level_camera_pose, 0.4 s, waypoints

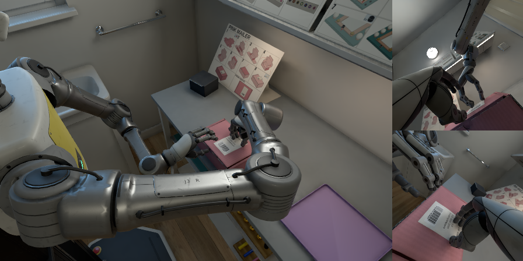R 121 741 670, -1 100 2, -47 -2 88, 32, tips 15 27 134, 25 75 136, 7 75 135, -12 76 132. L 4 707 622, 76 48 44, -42 88 -23, 51, tips 13 -18 134, 25 -85 136, 7 -85 136, -12 -85 131. Base. Camera 1637, -5 71 70, 100 7 0
R530685418499600502453498588032t500500500i500500500m500500500r500500500 L501677406576548544458588477051t500500500i500500500m500500500r500500500 B500500500

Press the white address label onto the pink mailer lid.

R521680411500600500451500587037t500498500i500504501r500501500 L486669418571556542452583471064t499507500i500494500m500494500r500494500
